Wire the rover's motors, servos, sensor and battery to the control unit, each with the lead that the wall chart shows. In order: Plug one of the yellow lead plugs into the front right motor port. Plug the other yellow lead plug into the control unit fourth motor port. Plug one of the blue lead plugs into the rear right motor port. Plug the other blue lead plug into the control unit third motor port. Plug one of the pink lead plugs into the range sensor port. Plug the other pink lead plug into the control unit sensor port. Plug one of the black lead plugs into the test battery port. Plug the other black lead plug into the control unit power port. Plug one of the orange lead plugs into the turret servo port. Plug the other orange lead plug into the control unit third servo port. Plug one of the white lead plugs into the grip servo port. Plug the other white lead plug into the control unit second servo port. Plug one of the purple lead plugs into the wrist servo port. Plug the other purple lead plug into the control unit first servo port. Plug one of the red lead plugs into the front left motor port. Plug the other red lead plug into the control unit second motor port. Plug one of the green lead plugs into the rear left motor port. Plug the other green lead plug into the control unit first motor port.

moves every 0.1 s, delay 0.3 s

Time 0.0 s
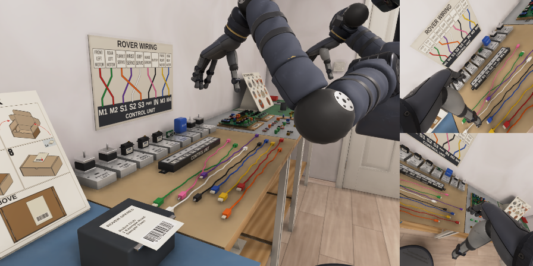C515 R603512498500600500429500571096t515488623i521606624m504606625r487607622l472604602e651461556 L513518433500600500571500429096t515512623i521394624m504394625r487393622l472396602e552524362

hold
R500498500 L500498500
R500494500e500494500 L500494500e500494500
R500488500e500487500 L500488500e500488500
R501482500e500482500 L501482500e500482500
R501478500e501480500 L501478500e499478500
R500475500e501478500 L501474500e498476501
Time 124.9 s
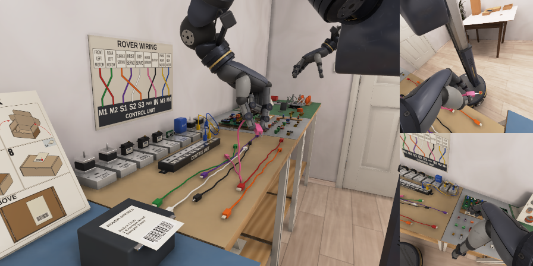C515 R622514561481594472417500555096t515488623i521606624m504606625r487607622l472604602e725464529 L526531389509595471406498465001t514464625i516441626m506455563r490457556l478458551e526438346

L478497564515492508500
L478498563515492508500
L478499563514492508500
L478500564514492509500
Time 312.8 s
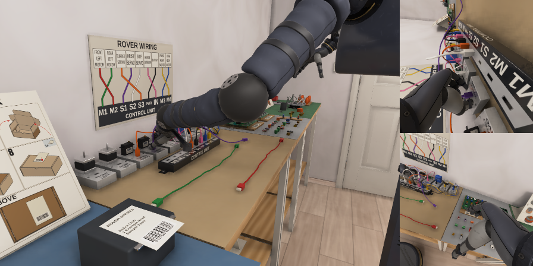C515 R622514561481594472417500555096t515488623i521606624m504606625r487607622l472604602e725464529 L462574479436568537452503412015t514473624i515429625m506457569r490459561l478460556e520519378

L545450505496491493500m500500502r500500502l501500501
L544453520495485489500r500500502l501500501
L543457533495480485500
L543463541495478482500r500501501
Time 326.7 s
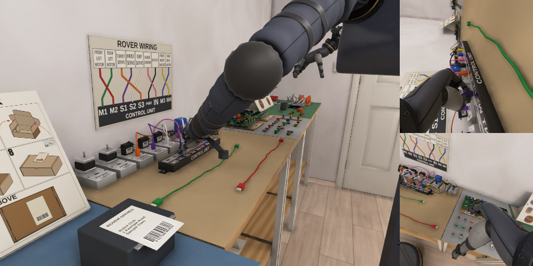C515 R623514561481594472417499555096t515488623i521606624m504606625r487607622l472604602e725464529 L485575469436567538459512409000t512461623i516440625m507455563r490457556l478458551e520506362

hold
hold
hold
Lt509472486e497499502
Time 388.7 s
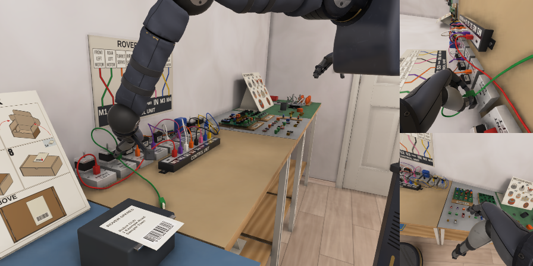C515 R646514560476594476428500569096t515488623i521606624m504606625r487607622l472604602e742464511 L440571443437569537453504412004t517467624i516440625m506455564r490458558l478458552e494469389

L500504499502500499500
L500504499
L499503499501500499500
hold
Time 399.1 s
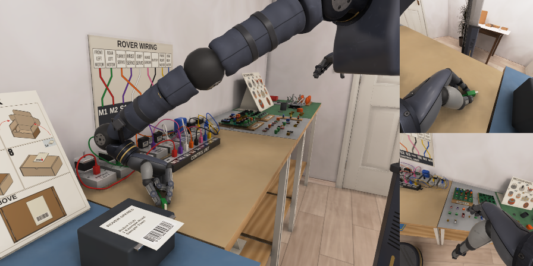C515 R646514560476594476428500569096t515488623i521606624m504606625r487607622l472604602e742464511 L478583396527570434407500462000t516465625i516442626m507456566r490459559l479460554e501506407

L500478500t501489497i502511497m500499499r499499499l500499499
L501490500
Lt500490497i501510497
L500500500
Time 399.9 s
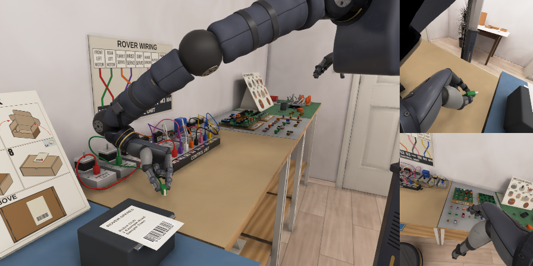C515 R646514560476594475428500569096t515488623i521606624m504606625r487607622l472604602e742464511 L478573396527570434407500462001t515464625i516442627m507455565r490458558l478459553e499498397

L499465504504493503500t501489497i502511496
L499458510508487507500
L499459515510483509500t501488496i502512496m500500499r500499499l500500499
L500465518511481509500t501486496i502513496m500500498
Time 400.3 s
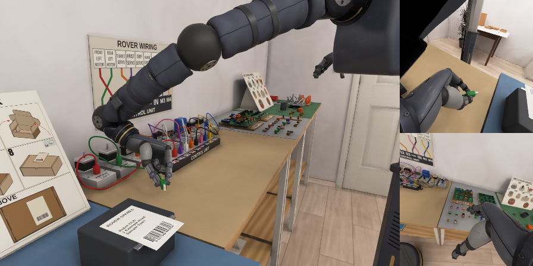C515 R646514560476594475428500569096t515488623i521606624m504606625r487607622l472604602e742464511 L478567396528571435408500461001t515464625i516442627m507455565r490458558l478459553e497489392

L500470520512479509500t502484495i503515495r500499498l500500499e493423520
L499470522512475512500t502483495i503517494
L499469523514471515500t502482494i503518493m500500499
L498471521512470518500
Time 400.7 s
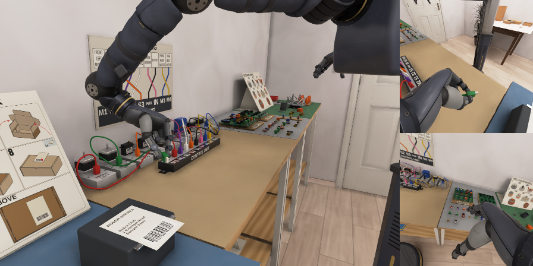C515 R646514560476594476428500569096t515488623i521606624m504606625r487607622l472604602e742464511 L478552403531582452420496440000t515464625i516442626m507455564r490457557l478459552e492456394

L500478522510471519500
L501484524508471520500l500500499
L501490525506472521500
L501494526504472521500
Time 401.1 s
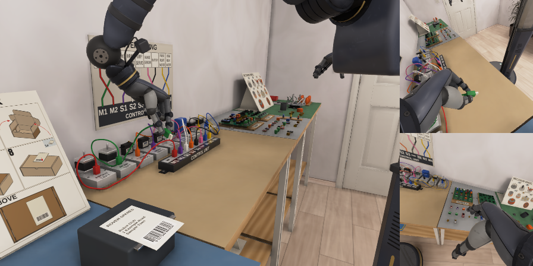C515 R646514560476594476428500569096t515488623i521606624m504606625r487607622l472604602e742464511 L477541414524595480451494413000t515464625i517442627m507455563r490457556l478459551e499431395

L502497525503472521500
L502499523501475519500
L502501520499477517500
L502503521498478517500
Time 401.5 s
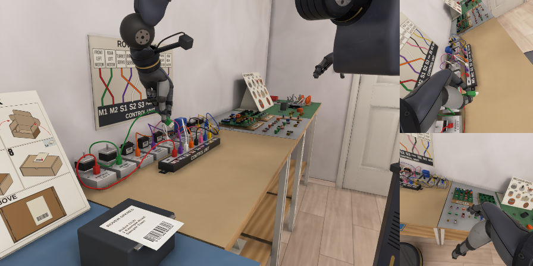C515 R646514560476594475428500569096t515488623i521606624m504606625r487607622l472604602e742464511 L477537424503600492487492401000t515464625i517442627m507455563r490457556l478459551e506420389

L502505523497477517500t503484494i501516494e502543464
L501505525496477518500t503482494i501517494e486541490
L498505528495476519500e471541513
L498506529494475519500
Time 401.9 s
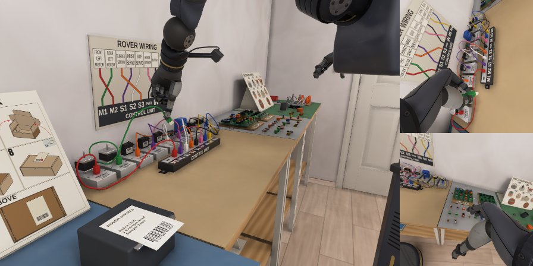C515 R646514560476594475428500569096t515488623i521606624m504606625r487607622l472604602e742464511 L477538434479597487529493404000t515464625i517442626m507455563r490457556l478459551e514430369

L499509528492475518500t503483494i503518493
L499513527490475517500
L498523527489474516500
L498536527489474516500
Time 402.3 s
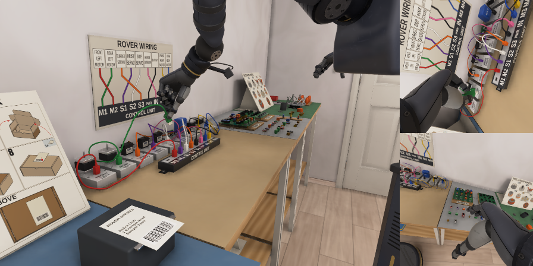C515 R646514560476594476428500569096t515488623i521606624m504606625r487607622l472604602e742464511 L477539443464589472558498418000t515463625i516442627m507455563r490457556l478459551e504444374

L500545521491481512500
L501549512495490507500
L501544503
L501534499
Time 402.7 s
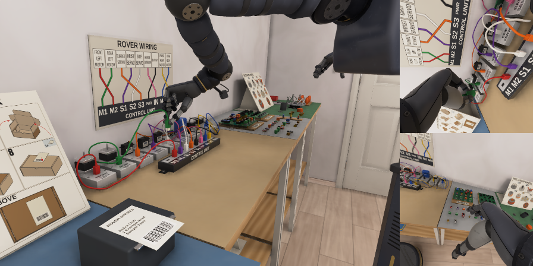C515 R646514560476594476428500569096t515488623i521606624m504606625r487607622l472604602e742464511 L476548453461574446584504445000t516463625i516442626m507455563r490457556l478459551e492475398

L500523498t500483494
L500513500t500487496i502514496
L500506501t500491497i502510497l501500501
Lm500500501r500500501
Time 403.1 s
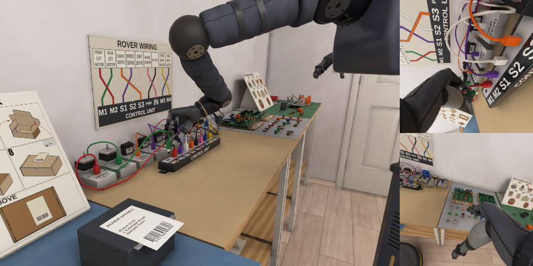C515 R646514560476594476428500569096t515488623i521606624m504606625r487607622l472604602e742464511 L476567455462569439588507453000t516463625i516442626m507455563r490457556l478459551e493491410

Lt500490497i502512496m500500502
Lr500500501l501500501
hold
hold
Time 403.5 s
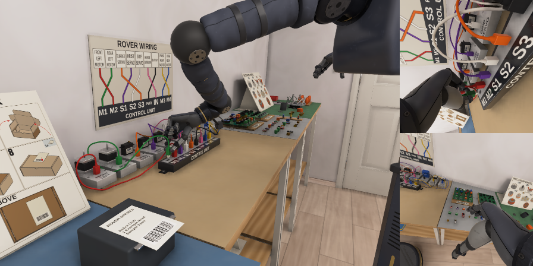C515 R646514560476594475428500569096t515488623i521606624m504606625r487607622l472604602e742464511 L476569456461569439588507452000t515464625i516442627m507455563r490457556l478459551e494492410

L500503501
L500505501501501501500
L500505501
L500505500
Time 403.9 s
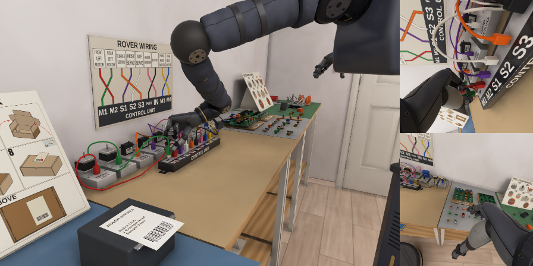C515 R646514560476594476428500569096t515488623i521606624m504606625r487607622l472604602e742464511 L476569456461569439588507452000t515464625i516442626m507455565r490457557l479459552e494492410

L501505499500500501500
L501504499
L501503499501500502500
L501503499t501487496i502513496
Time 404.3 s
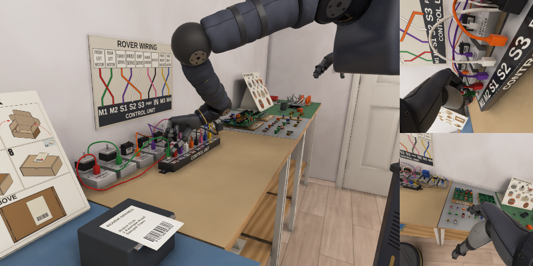C515 R646514560476594476428500569096t515488623i521606624m504606625r487607622l472604602e742464511 L476571456460569440587508452000t515464625i516442626m507455565r490457557l479459552e494493411

L501503499t502486496i503515495m500500499r500500499
L501503500t503485495i503516494l500500499
Lt503484495i503518494m500500498
Lt503483494i503519493
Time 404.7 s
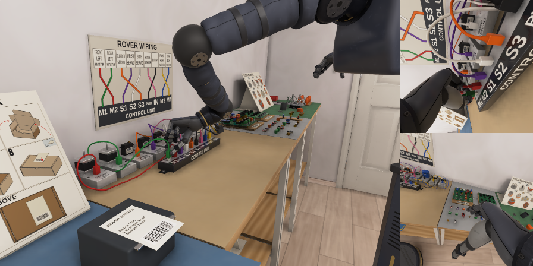C515 R646514560476594476428500569096t515488623i521606624m504606625r487607622l472604602e742464511 L476572456459569441587511452000t514463625i516441627m507455565r490457557l479459552e495494411

hold
hold
L500504499500500500500t504475489i505528487m500500501
L501504499501500501500t506464482i507539479
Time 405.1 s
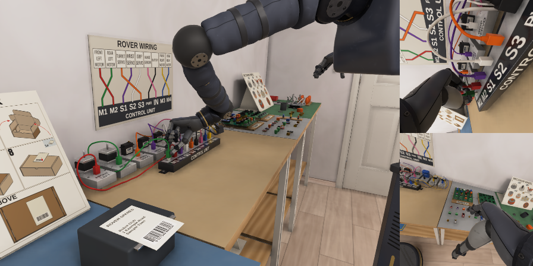C515 R646514560476594476428500569096t515488623i521606624m504606625r487607622l472604602e742464511 L477572456459569441587511452000t514462625i516441627m507455563r490457556l478459551e495494411

L501505498t506463481i508539478
L500505497500499501500
L500505497500496501500m500500499
L502505498501495502500
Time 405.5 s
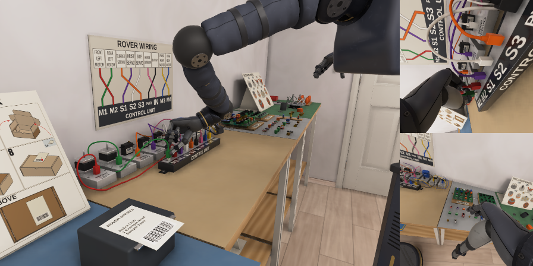C515 R646514560476594476428500569096t515488623i521606624m504606625r487607622l472604602e742464511 L477572456458569441587513452000t513462624i516442627m507455564r490457556l478459551e495494411

L503505499501502501500
L503505499500509499500
L502505500499506498500
L501505501498498497500e499500506
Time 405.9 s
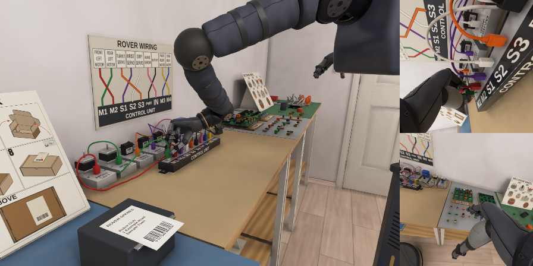C515 R646514560476594476428500569096t515488623i521606624m504606625r487607622l472604602e742464511 L477573456458569441589516456000t512461624i516441627m507455563r490457556l478459551e495496412

L499505501497493496500
L499505500498494495500
L500505498498502496500
L501505495499509498500
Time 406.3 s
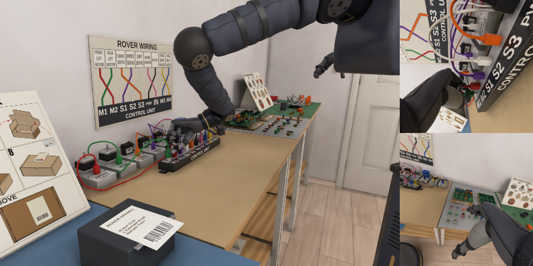C515 R646514560476594476428500569096t515488623i521606624m504606625r487607622l472604602e742464511 L477573456457569442587515453000t511460624i516441627m507455563r490457556l478459551e495495412

L502505495500506500500
L502505495501498501500
L502505497501496502500
L503505498500497501500
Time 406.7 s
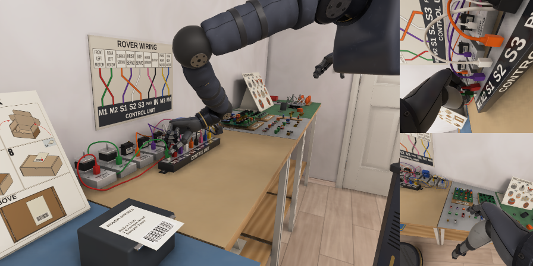C515 R646514560476594476428500569096t515488623i521606624m504606625r487607622l472604602e742464511 L476573456456569442586512450000t509460624i516441627m507455563r490457556l478459551e494494411

L502505498500499500500
hold
hold
hold
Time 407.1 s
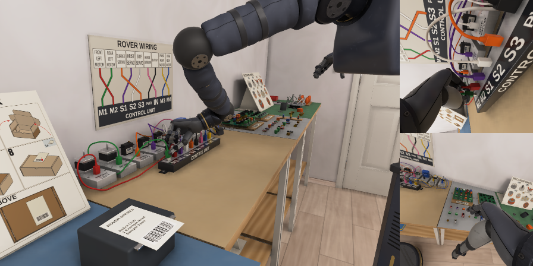C515 R646514560476594475428500569096t515488623i521606624m504606625r487607622l472604602e742464511 L476573456457569442587516454000t508460623i516441627m507455563r490457556l478459551e495495412

L503507497501497502500
L504509497503493506500
L504511497503492507500
L504511497502492507500
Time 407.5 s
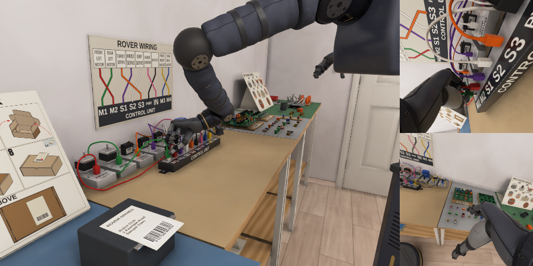C515 R646514560476594476428500569096t515488623i521606624m504606625r487607622l472604602e742464511 L476573456456569442587517454000t508459623i516441627m507455563r490457556l478459551e495496412

L503510496501495504500
hold
hold
Lt516473486i508542477
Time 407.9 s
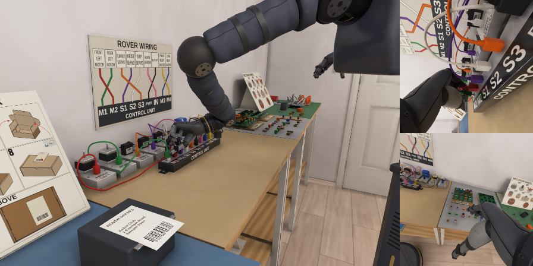C515 R646514560476594476428500569096t515488623i521606624m504606625r487607622l472604602e742464511 L477574456455567441589528464000t504455621i516440627m507455563r490457556l478459551e497500415

hold
L504505497500497500500
L504503498501494502500
L503503497500494502500
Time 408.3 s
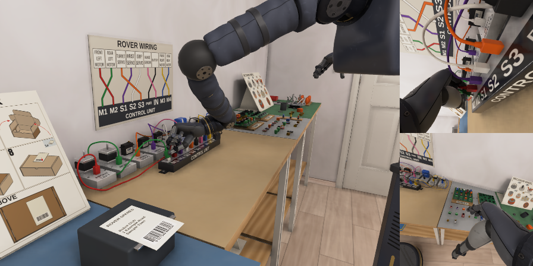C515 R646514560476594475428500569096t515488623i521606624m504606625r487607622l472604602e742464511 L477575456454566441589530466000t503453620i516439627m507455563r490457556l478459551e497501416

L500500498t520475488i506530482
L502501500500500501500t516483492i502508495
L504501501501500503500i500503499
L504501503t510488494i501504497
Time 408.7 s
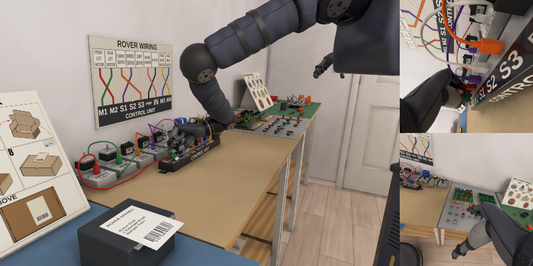C515 R646514560476594476428500569096t515488623i521606624m504606625r487607622l472604602e742464511 L477575455456566439590533472000t502445616i520468615m507454562r490457556l478459551e498503417

L503501504i501506495
L502501503499501499500
L501501503499501497500
L500501504498501496500i501505497
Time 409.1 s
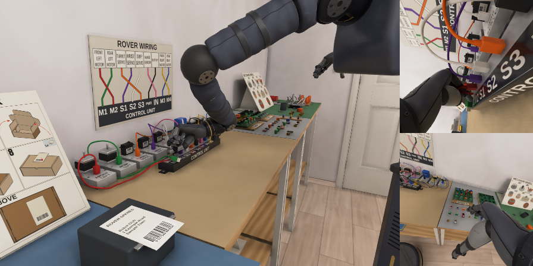C515 R646514560476594476428500569096t515488623i521606624m504606625r487607622l472604602e742464511 L478575455455565439589536473000t510440615i521470614m506453562r490457556l478459551e499504418

L499501503498500495500
Lt507490494
L500502501i501506496
L500502499500501501500
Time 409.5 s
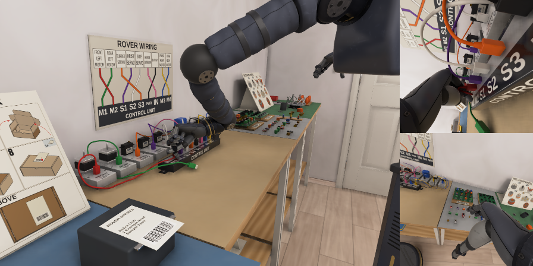C515 R646514560476594476428500569096t515488623i521606624m504606625r487607622l472604602e742464511 L478575455457566438590533472000t510439615i521470614m506453562r490457556l478459551e499503417

L501502499501501503500
L502502500t507490495
L502502502
L503503502500500502500
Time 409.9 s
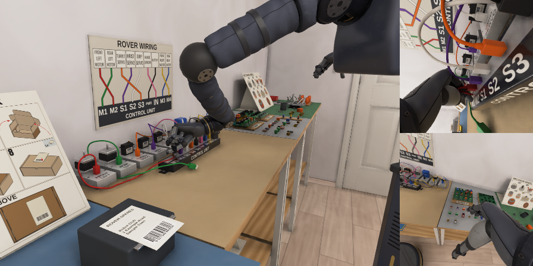C515 R646514560476594476428500569096t515488623i521606624m504606625r487607622l472604602e742464511 L477575455459567438591531472000t511439614i521471614m506453562r490457556l478459551e498503417

L503506501500499503500
L504508500500498504500
L504509500500498504500
L503508501500500502500
